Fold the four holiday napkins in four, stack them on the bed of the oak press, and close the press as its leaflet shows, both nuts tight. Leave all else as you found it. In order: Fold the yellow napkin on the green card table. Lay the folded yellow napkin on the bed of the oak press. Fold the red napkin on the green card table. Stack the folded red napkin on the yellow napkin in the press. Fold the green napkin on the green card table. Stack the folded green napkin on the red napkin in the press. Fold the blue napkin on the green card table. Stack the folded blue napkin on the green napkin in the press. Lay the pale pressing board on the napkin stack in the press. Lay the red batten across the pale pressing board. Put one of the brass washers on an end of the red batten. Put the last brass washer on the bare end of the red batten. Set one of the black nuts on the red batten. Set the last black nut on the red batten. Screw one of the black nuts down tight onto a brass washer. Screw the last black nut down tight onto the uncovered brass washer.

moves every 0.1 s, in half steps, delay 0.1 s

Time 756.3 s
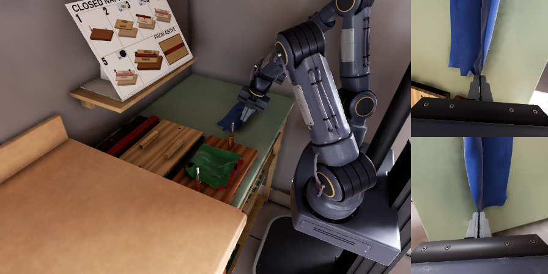C537 R571658542477596518414471542002e616545486 L540657482474596512586528458002e556556410

R525528486502500503500 L526528485504500505500
R525526486504500505500 L525526486
R526526485 L526528485501500504500
R527522486501500504500 L526524485502500503500
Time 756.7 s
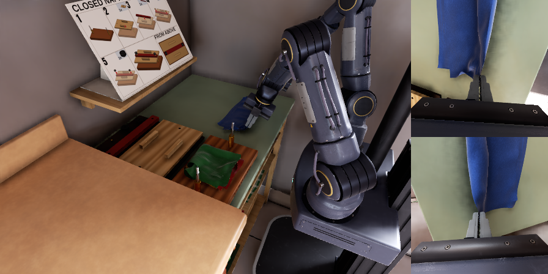C537 R576664539474595519414468541002e619546489 L545664480472595514585531459002e559556413

R527518486 L527518486502500503500
R528516484502500503500 L526518485
R523516484 L525516486500500503500
R515508491501500502500 L515510491
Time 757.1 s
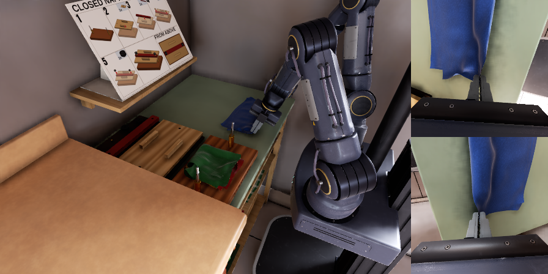C537 R582668537472594520415466541002e623546493 L551668477470594515585533459002e564556415

L508504494501502502500
hold
hold
hold
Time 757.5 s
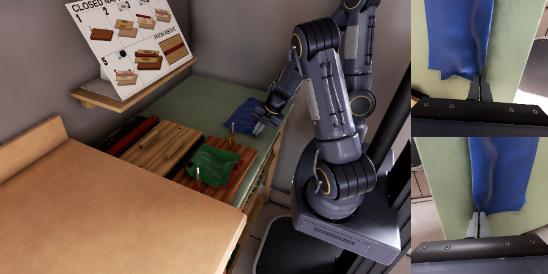C537 R583669536472594520415466541002e625546494 L552669476469594515584534458002e566555416

hold
R500500497500500500511 L500498497500500500511
hold
R503498498 L502498499
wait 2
